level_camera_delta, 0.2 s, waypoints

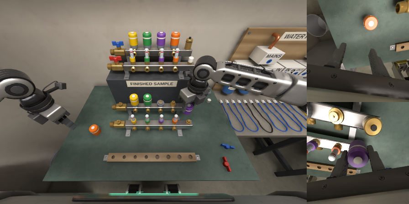R 163 389 290, 0 100 -1, 91 0 42, 41. L -352 378 201, 0 100 0, 91 0 -42, 51. Base. Head 0 50. Camera 1331, 0 77 64, 100 0 0

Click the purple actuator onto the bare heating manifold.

R446482521500500500490 L500500500 B500500500 E500499
